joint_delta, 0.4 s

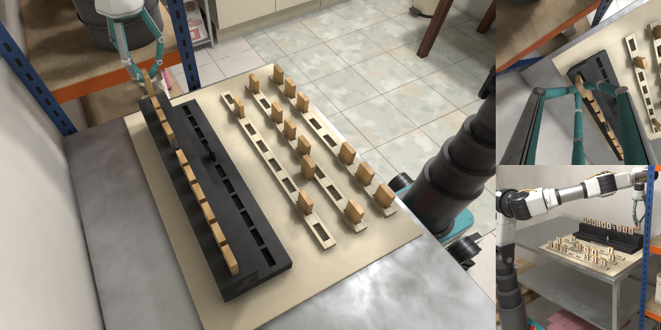R joints 108 43 -114 44 -72 85 58, 710 -413 1003, 7 2 -100, -51 86 -2, 5, tips 0 -4 199, 15 10 200, -4 2 199. Torso joints 337. Base. Camera 749 209 1457, -23 -53 -81, -89 46 -5

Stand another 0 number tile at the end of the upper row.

R476508502513496471505499t500513495i482489493m516491492 B500500500
